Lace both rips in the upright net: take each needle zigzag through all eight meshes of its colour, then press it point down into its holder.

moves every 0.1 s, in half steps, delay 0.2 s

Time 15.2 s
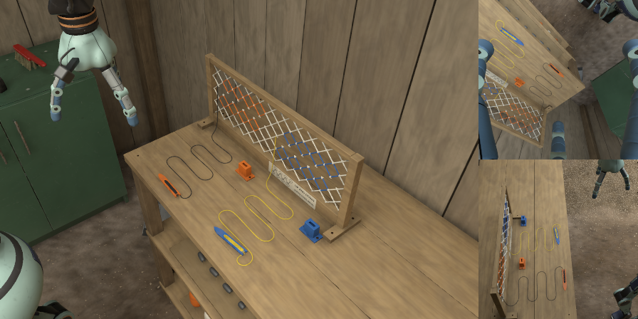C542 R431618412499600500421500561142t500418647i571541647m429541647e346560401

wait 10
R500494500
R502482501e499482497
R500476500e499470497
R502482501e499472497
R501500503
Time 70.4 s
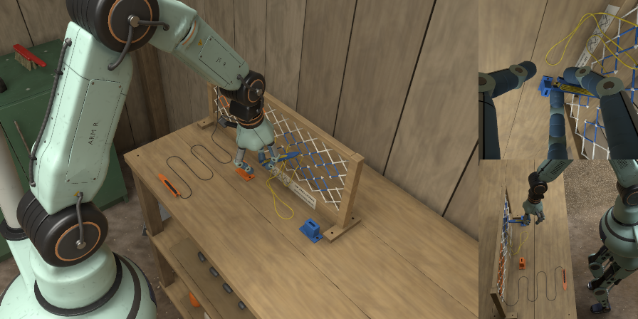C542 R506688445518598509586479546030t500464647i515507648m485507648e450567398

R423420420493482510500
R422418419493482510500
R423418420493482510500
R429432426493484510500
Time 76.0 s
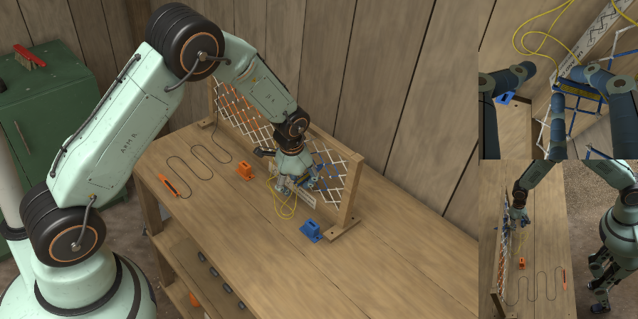C542 R532711449515598514572479566040t500464647i521512647m479512647e473585408

R475390483496534509500
R482382488494544513500
R489386495494554513500
R504402508497576512500
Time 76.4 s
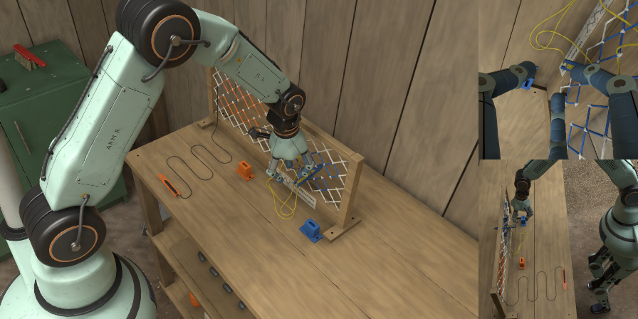C542 R527696445514598511581482556040t500464647i521512647m479512647e463574401

R520418520499594512500
R531432530501604510500
R537442534501608510500
R544460539502608508500
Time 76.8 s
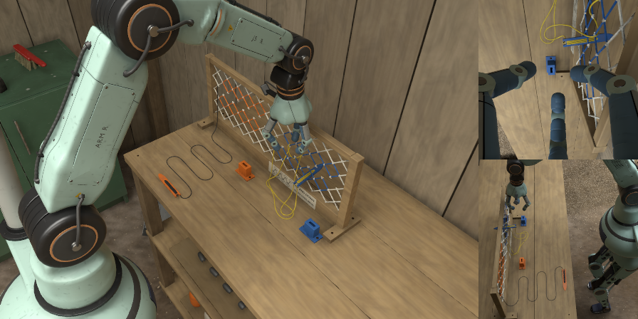C542 R527671446508600501600492502040t500464647i521512647m479512647e458571399

R552476541504610505500
R558490543505610503500
R558500543503608502500
R556510542503610502500
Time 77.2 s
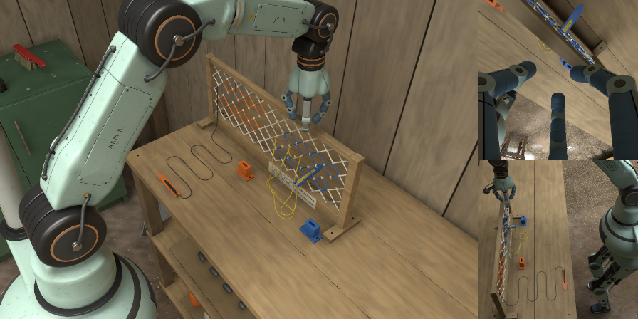C542 R536661454502600498568498427040t500464647i521512647m479512647e466578405

R548520539504610501500
R536538533503606499500
R526558527500600500500
R516580520496576502500
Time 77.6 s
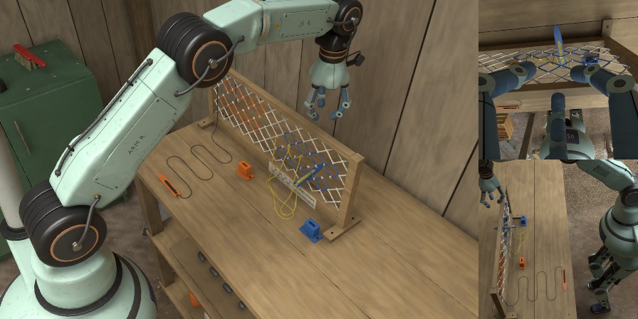C542 R548663463499600500492500400040t500464647i521512647m479512647e478593413

R507598512492548504500
R501612503491524506500
R497620498490512508500
R495610497490508508500
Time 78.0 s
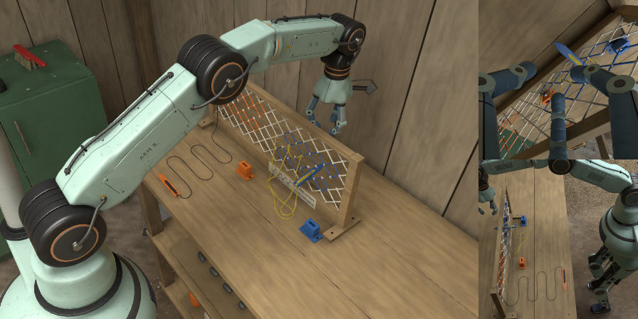C542 R552680468497600497439496421040t500464647i521512647m479512647e484606418

R495596497491506506500
R497570498494504506500
R498544499
R500524500
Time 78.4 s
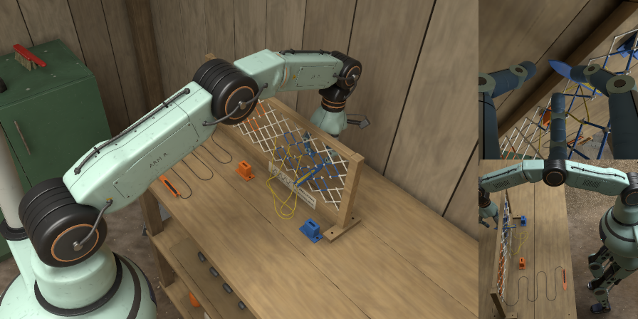C542 R550704467491599490434486427040t500464647i521512647m479512647e488621423

R500514500
hold
hold
hold
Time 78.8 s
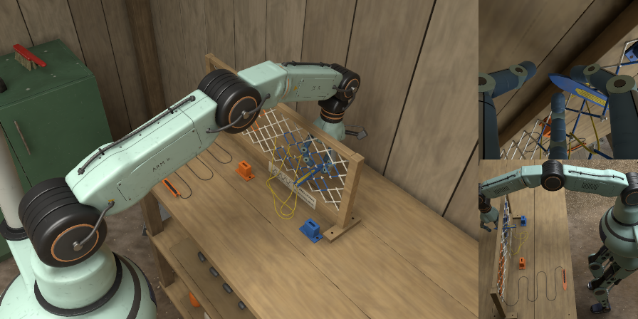C542 R550711467489599489433485427040t500464647i521512647m479512647e490625423

R501502498
hold
R501502498
hold
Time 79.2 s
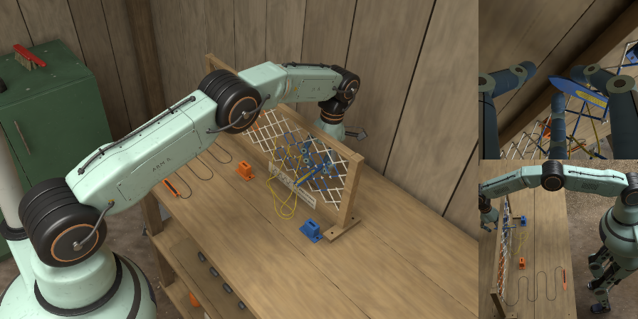C542 R550711467489599489433485427040t500464647i521512647m479512647e490625423

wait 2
Ri496498501m504498501
hold
Ri496498501m504498501
Ri494497499m506497499
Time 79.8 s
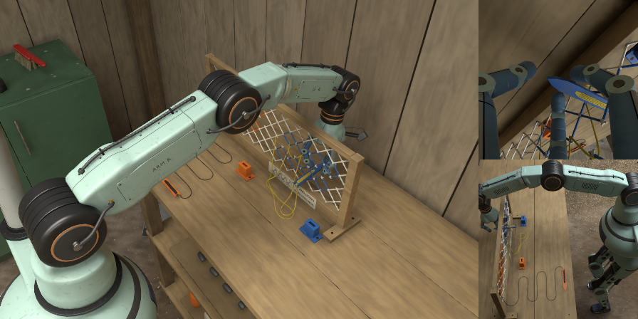C542 R550712466489599489433485427038t500464647i520511648m480511648e490626423

Ri494497499m506496499
Ri493496498m507496498
Ri493497498m507496498
Ri492497498m508497497
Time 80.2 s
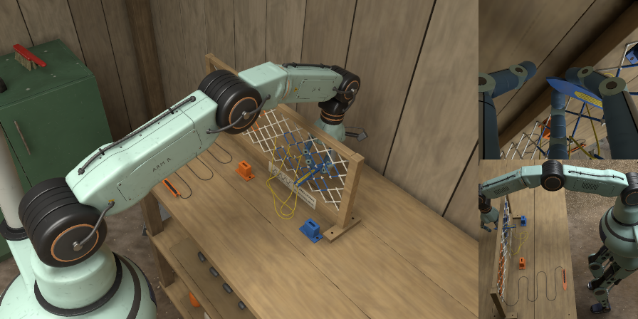C542 R550712466489599489433485427032t500464647i516508648m485508648e490626423

Ri493499498m507498498
Rm507499498
hold
hold
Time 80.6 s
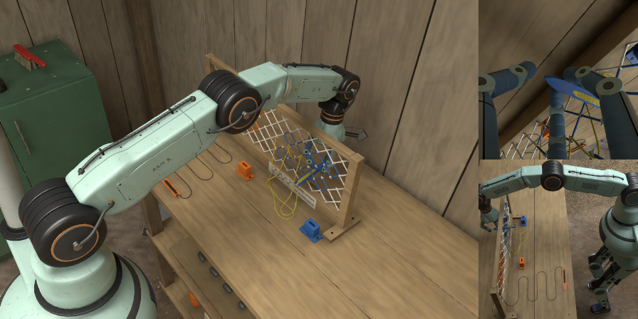C542 R550712466489599489433485427030t500464647i515507648m485506648e490626423

R507488504501502498500
R513476509504502498500
R521470516506502494500
R528468523509502489500
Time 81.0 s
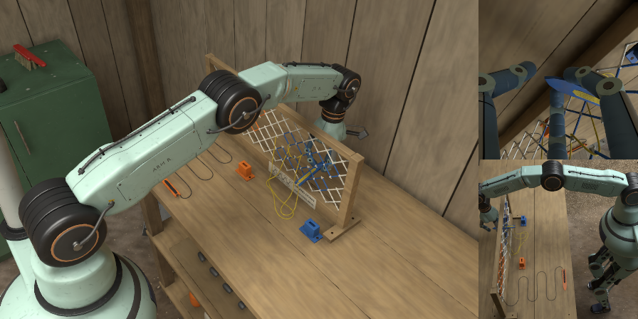C542 R551710467490599490432486428030t500464647i515507648m485506648e490626423

R534460528514500486500
R538452525517500485500
R534438513514500486500
R530422498512500489500
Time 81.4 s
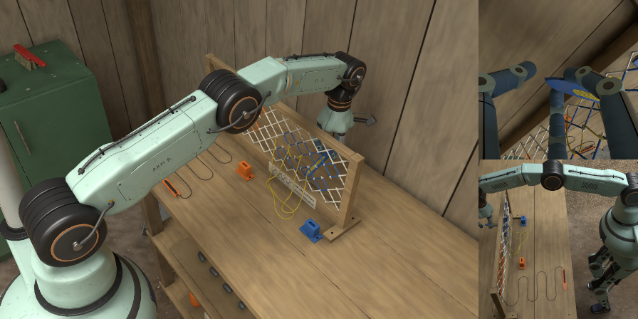C542 R558702472498600498431498427030t500464647i515507648m485506648e490625423

R526410486511500491500
R522408481508500491500
R515412481507500493500
R508428484
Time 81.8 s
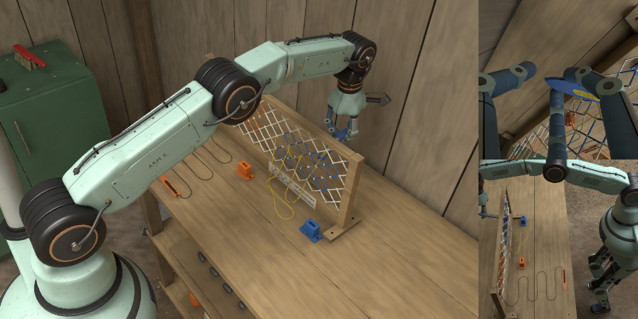C542 R565684472507599508432510428030t500464647i515507648m485506648e489616419

R499470490499500502500
R492516497495500504500
R489536502494500506500
R491532503494500506500
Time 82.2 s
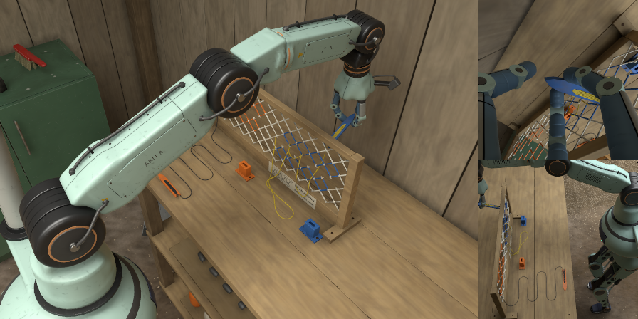C542 R566673469508599510432513428030t500464647i515507648m485506648e488610416

R494520501
hold
hold
hold
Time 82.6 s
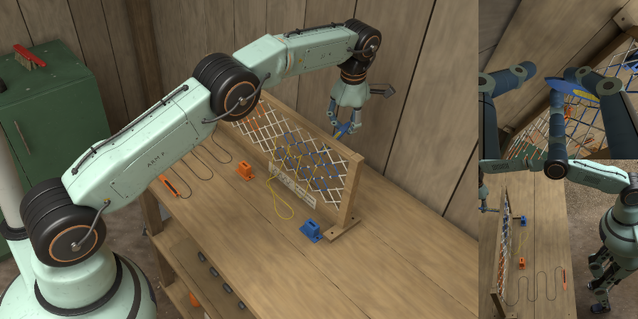C542 R564679470505600506431508428030t500464647i515507648m485506648e489613417

hold
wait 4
R492510494499500502500
R484522487495500504500
R481526482493500507500
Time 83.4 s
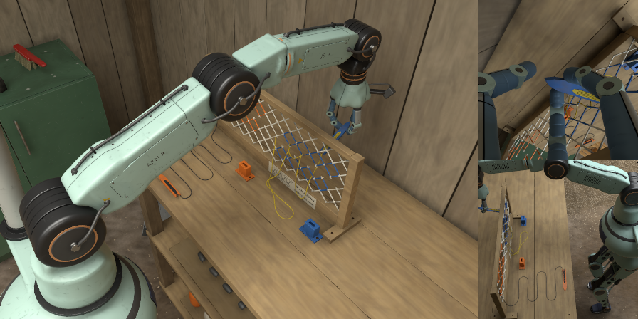C542 R564679469505600506431508428030t500464647i515507648m485506648e489613417

R479528481489500509500
R477528480487500513500
R477530480487500513500
R479526481488500511500
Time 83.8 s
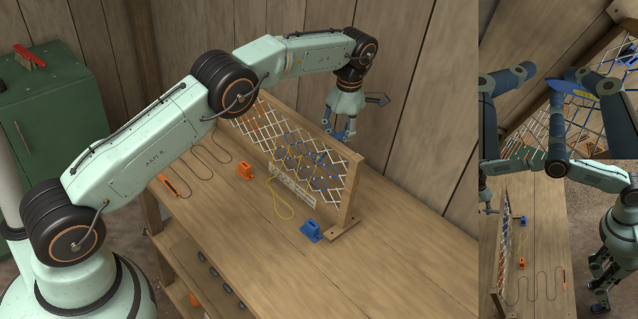C542 R561683466501600502431502427030t500464647i515507648m485506648e488612417

R478524483491500511500
R484522487494500506500
R490520493496500502500
R495514497
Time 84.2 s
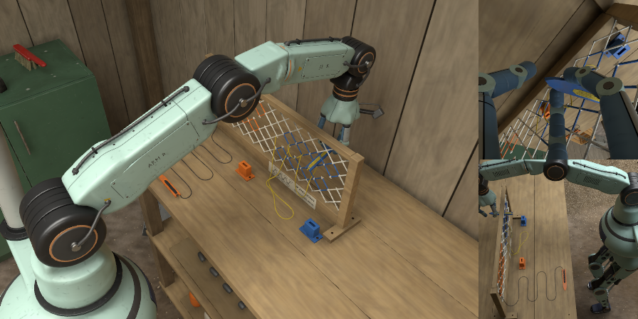C542 R555690461492599492432488428030t500464647i515507648m485506648e489615418

R497510498
hold
hold
hold
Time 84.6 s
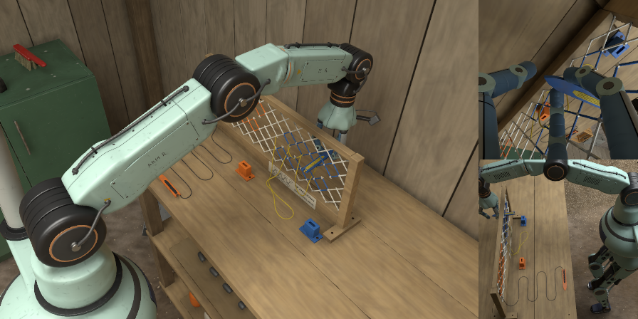C542 R554693460491599490432486428030t500464647i515507648m485506648e489614418

Ri504502500m496502500
hold
hold
Ri504503500m496503500
Ri503503499m496503499
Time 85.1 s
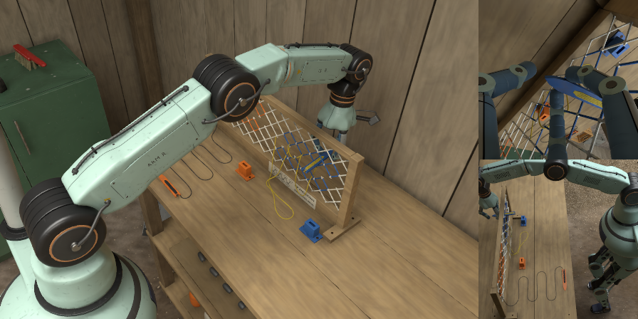C542 R553693460491599490432486428033t500464647i517508648m483507648e489614418

Ri503503499m497504499
Ri501502499
Rm500502499
hold
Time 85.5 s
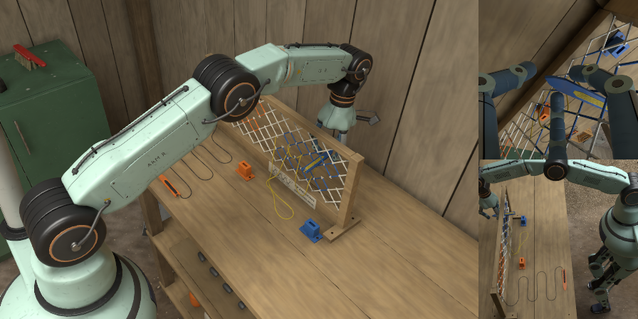C542 R553693460491599490432486428039t500464647i521511648m479510648e489614418

Rm500500499
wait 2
R507468504503498499500
R510434507505494496500
R508410506511484491500
R503398502515472488500
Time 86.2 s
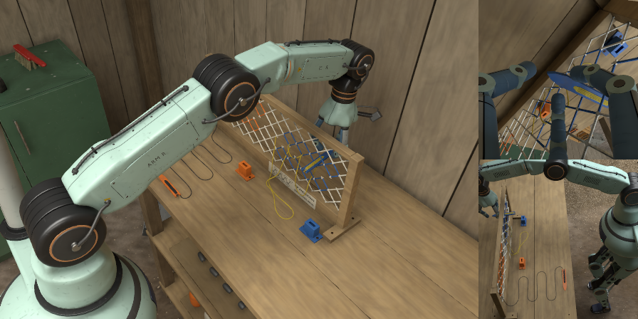C542 R555689461491599491433488427040t500464647i521512647m479512646e489614418

R496406492511448491500
R485422483506424494500
R476444475504408498500
R468460469500398500500
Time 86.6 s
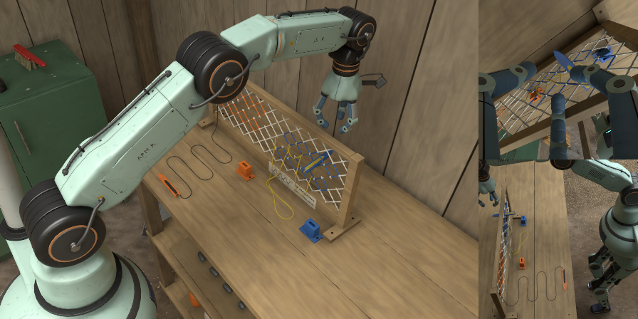C542 R555668461500600499458499409040t500464647i521512647m479512646e483601414

R455478463496394499500
R446492459497394498500
R441500459497394498500
R444508458495394497500
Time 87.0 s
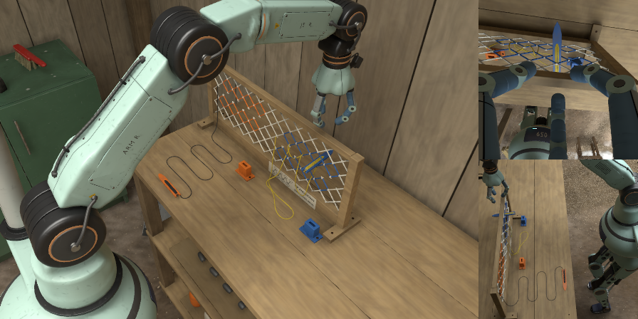C542 R548661454501600499524499403040t500464647i521512647m479512646e475587408

R451522462495394497500
R457538464496396495500
R463552466497394493500
R471560471498394492500
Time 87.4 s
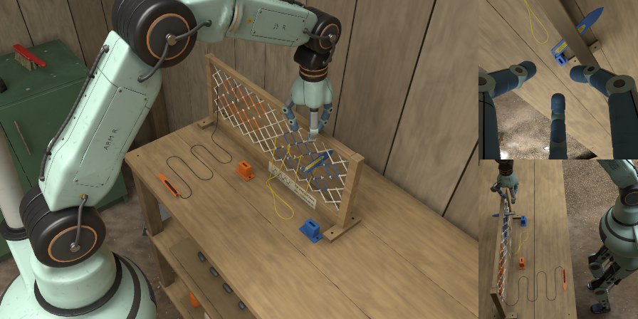C542 R535664444505600499591495459040t500464647i521512647m479512646e464574401

R487568484499394487500
R504570498503402485500
R519570510506420484500
R528566519506442487500
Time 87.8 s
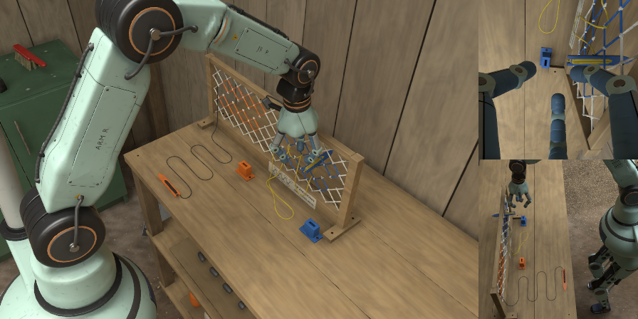C542 R530678440511599505592487536040t500464647i521512647m479512646e459570397

R521550516503470492500
R509534508502490497500
R502520501
R500512500
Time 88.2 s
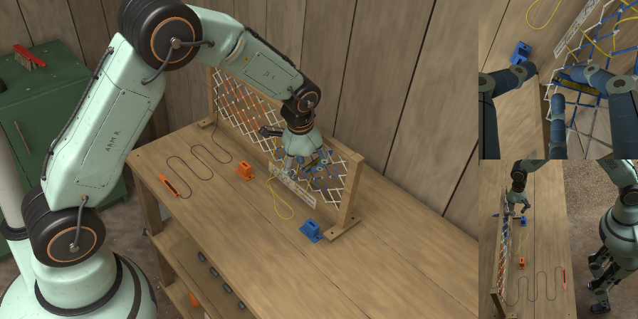C542 R535691443515598513572480566040t500464647i521512647m479512646e466575399

R500506500
hold
hold
R500500500i496498501m504498501
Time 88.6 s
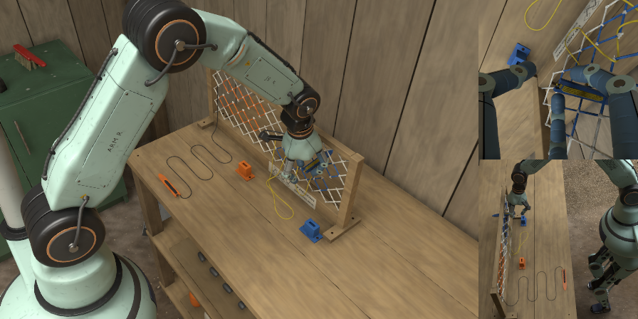C542 R535693443515598514572479566040t500464647i521512647m479512646e467576400

hold
Ri496498501m504498501
Ri494497500m504498501
Ri494497499m505497500
Ri493496498m506497499
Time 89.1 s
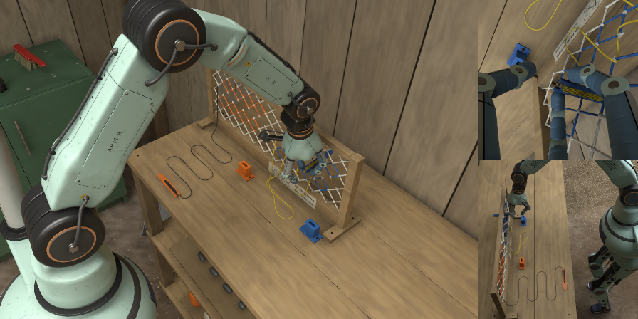C542 R535693443515598514572479566036t500464647i518510648m482510647e467576400

Ri492496497m507496498
Ri492496497m507497498
Ri492498497
Ri493499498
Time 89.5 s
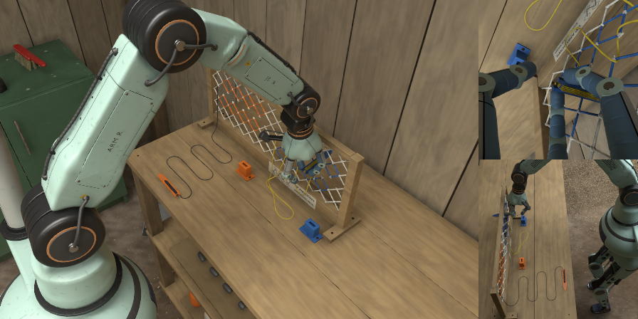C542 R535693443515598514572479566030t500464647i515507648m484508648e467576400

Rm508499498
hold
R497500498
R482496483
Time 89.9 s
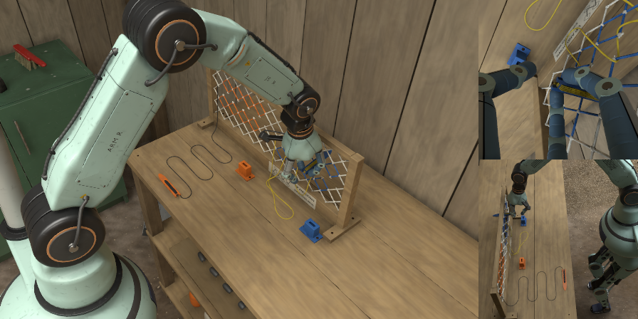C542 R535693443515598514572479566030t500464647i514506648m484507649e467576400

R466490465
R448484449
R436484438
R426474434498502503500
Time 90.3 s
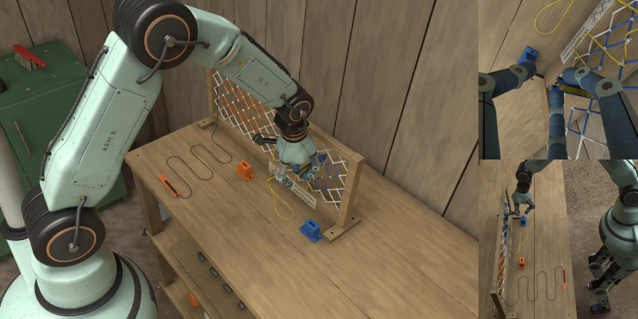C542 R529692438515598514572479566030t500464647i514506648m484507649e464574398

R416464435493504507500
R406448435491506511500
R402442438488508514500
R416468446489508512500
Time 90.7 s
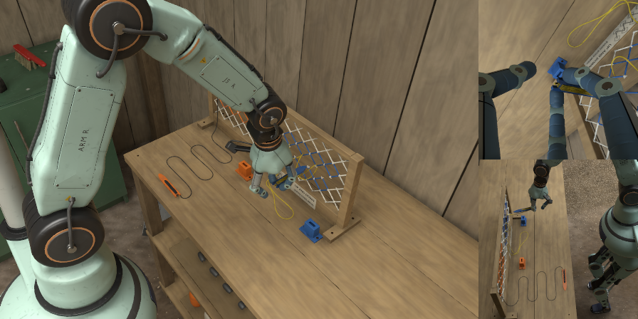C542 R512685423513598511574483565030t500464647i514506648m484507649e451564389

R443506462492506509500
R493542488498504503500
R540566512502502497500
R578574530508500491500
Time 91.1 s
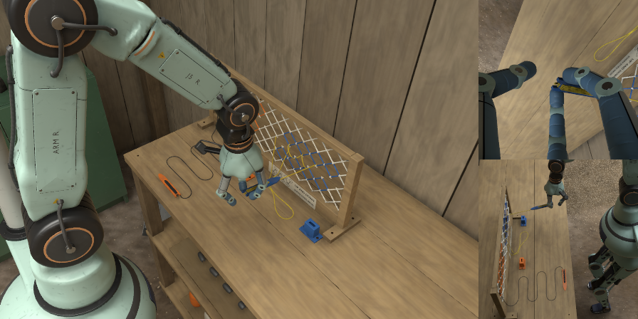C542 R497682413507600505578491562030t500464647i514506648m484507649e436558381

R599570542511498488500
R592560542508500488500
R571546538506500492500
R548530529504500493500
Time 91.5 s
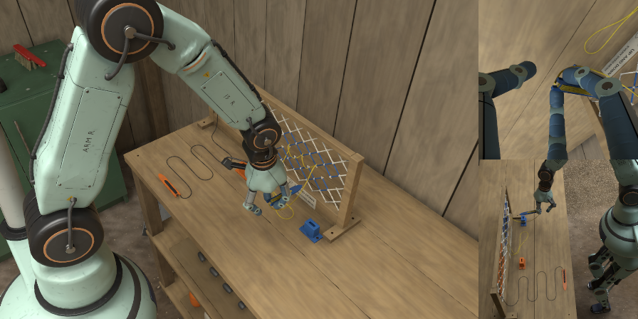C542 R514697420513599511577483561030t500464647i514506648m484507649e454566389

R527516518
R511506509
hold
hold
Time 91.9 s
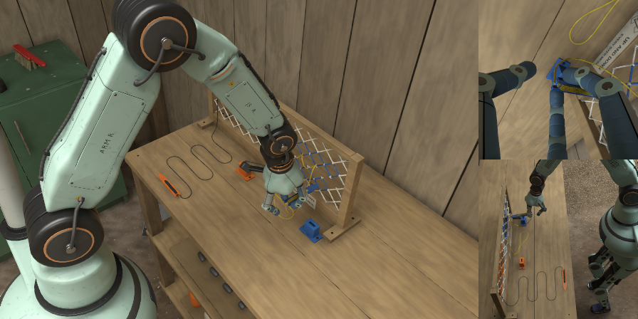C542 R523703426516598513577479561030t500464647i514506648m484507649e464573394

hold
hold
hold
hold
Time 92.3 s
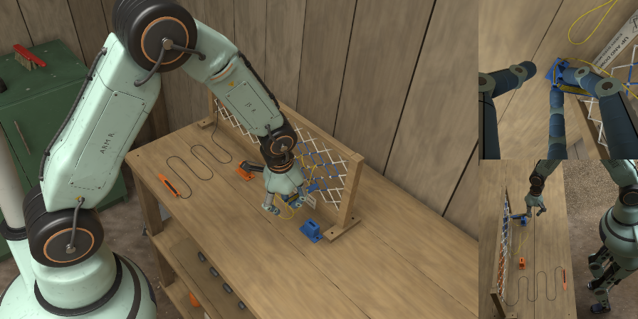C542 R523703426516598513577479561030t500464647i514506648m484507649e465573395

hold
hold
R518508512
R537518527
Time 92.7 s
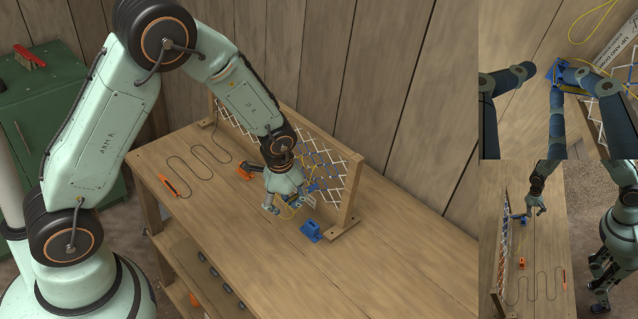C542 R523703426516598513577479561030t500464647i514506648m484507649e465573395

R547520538
R547516541
R543514536
R539514531
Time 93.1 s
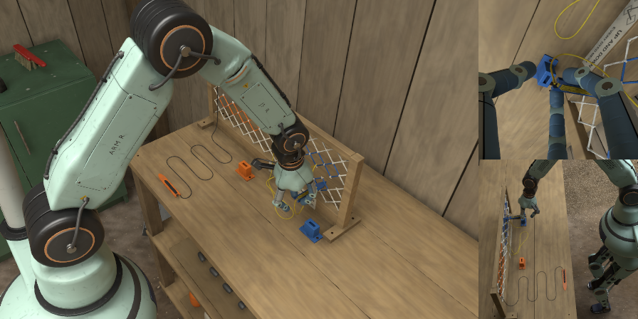C542 R531707432516598513577479561030t500464647i514506648m484507649e470577398

R528514523
R516514515
R509510508
R505508503
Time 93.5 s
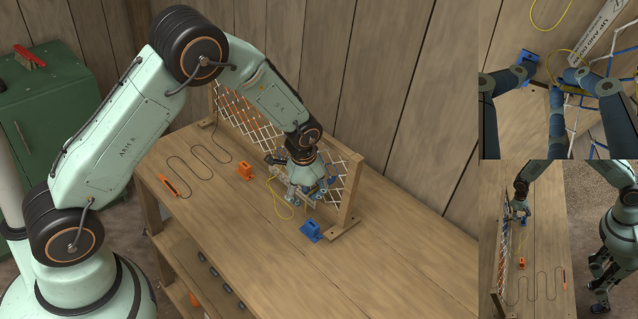C542 R538710438516598513577479561030t500464647i514506648m484507649e475584402

hold
hold
hold
hold
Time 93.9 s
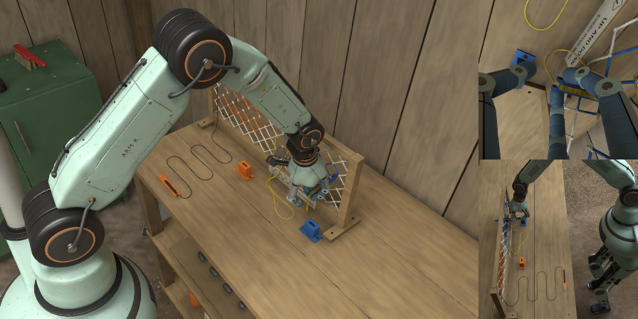C542 R539711439516598513577479561030t500464647i514506648m484507649e477586403

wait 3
Ri504502500m496502500
hold
hold
Ri504503500m496503500
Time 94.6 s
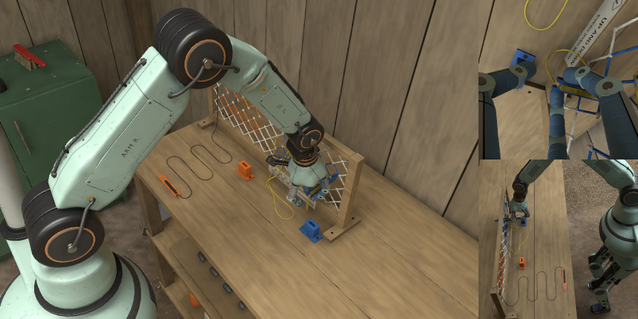C542 R539711439517598513577479561031t500464647i516507648m483508649e477586403

Ri504503499m497503499
Ri503504499m497503499
hold
Rm500501499
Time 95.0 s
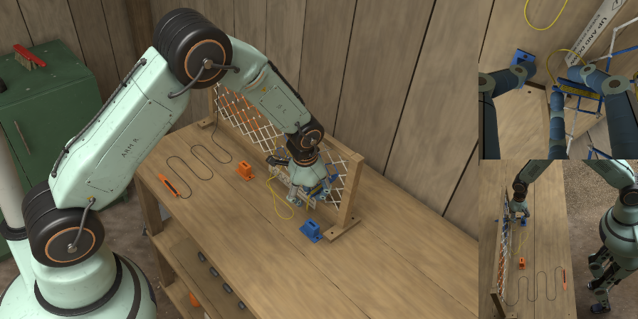C542 R539711439517598513577479561038t500464647i520509648m479511648e477586403

hold
hold
R487472491499504502500
R475440483498512503500
R472410481497522508500
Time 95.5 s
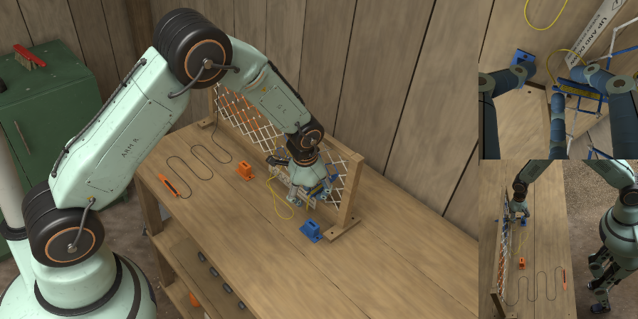C542 R539711439516598513577479560040t500464647i521512647m479512647e477586403

R475388483495534511500
R482380488495546511500
R490386493497556512500
R506402506498576513500i500500499
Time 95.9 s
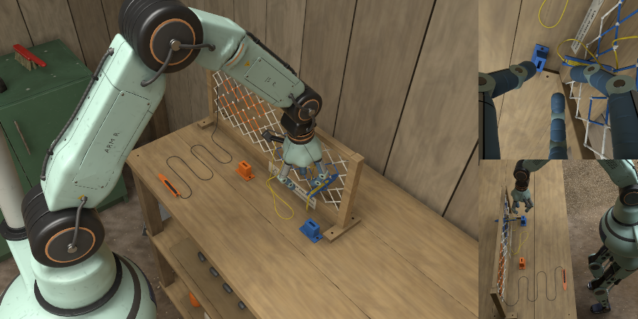C542 R534693435514599508586484548040t500464647i521512647m479512647e466575398

R523418520499594512500
R534432528501604510500
R537444532502608511500
R545460537504612508500
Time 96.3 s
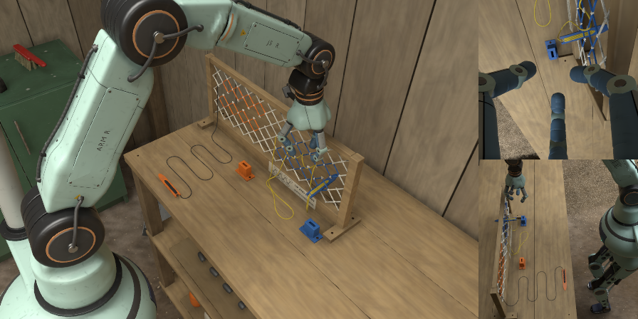C542 R536669437507600500598493484040t500464647i521512646m479512647e461571396

R553478540504610505500
R558490543502610504500
R559500544503610502500
R556510542504612501500
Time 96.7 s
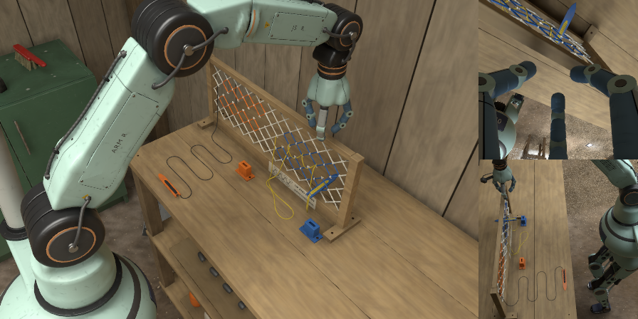C542 R546661445501600498554498416040t500464647i521512646m479512647e470579401

R549522538504610501500
R538540530503606499500
R528558523500600500500
R516580515496576502500
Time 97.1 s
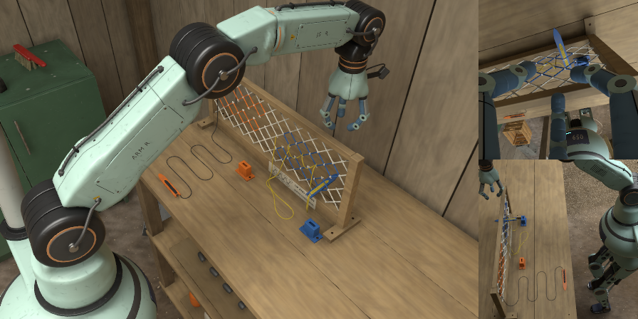C542 R556663453499600500484500401040t500464647i521512646m479512647e482594408

R507600507494548506500
R501612503493524507500
R498618499490512508500
R497614498490508508500
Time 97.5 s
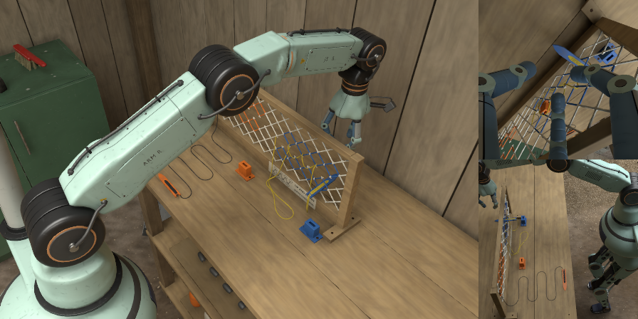C542 R560683456496600497431495428040t500464647i521512646m479512647e488607413

R495598497493506507500
R495570497494504506500
R498542499498502503500
R500526500
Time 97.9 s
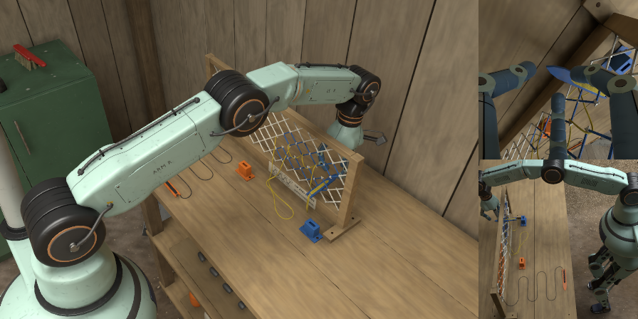C542 R559707455489599490427486433040t500464647i521512646m479512647e493622417

R501516498500500500500
hold
hold
hold
